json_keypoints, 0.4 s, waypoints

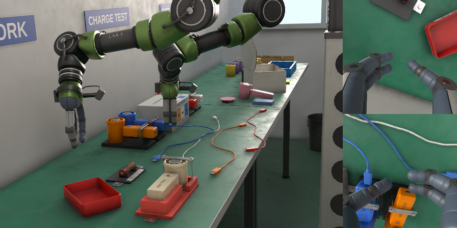R 403 -10 872, 2 1 -100, -34 94 0, 24, tips 0 -21 130, 12 20 130, -12 20 131. L 535 331 916, -1 -1 -100, -34 94 0, 24, tips 0 21 146, 12 -20 146, -12 -21 147. Base. Camera -116 1325 1263, 35 -90 -24, -94 -35 -5
{"right": {"points": [400.8, -11.0, 992.4, 410.6, -30.7, 872.4, 395.7, 10.5, 872.4], "thumb": [0.0, -20.8, 129.7], "index": [11.5, 19.8, 130.2], "middle": [-11.5, 20.3, 130.7]}, "left": {"points": [536.1, 331.4, 1035.9, 527.3, 351.5, 915.8, 542.5, 309.7, 915.9], "thumb": [0.0, 21.4, 145.5], "index": [11.5, -19.8, 146.4], "middle": [-11.5, -20.6, 146.5]}, "base": [0.0, 0.0, 0.000]}

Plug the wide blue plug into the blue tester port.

{"right": {"points": [398.6, 46.6, 992.8, 416.7, 33.3, 872.9, 383.6, 62.3, 872.7], "thumb": [0.0, -20.9, 129.3], "index": [11.5, 19.9, 130.1], "middle": [-11.5, 20.9, 130.6]}, "left": {"points": [535.9, 331.3, 1035.9, 527.2, 351.2, 915.8, 542.2, 309.9, 915.9], "thumb": [0.0, 20.6, 145.5], "index": [11.5, -19.3, 147.1], "middle": [-11.5, -20.4, 146.6]}, "base": [0.2, 0.1, 0.000]}
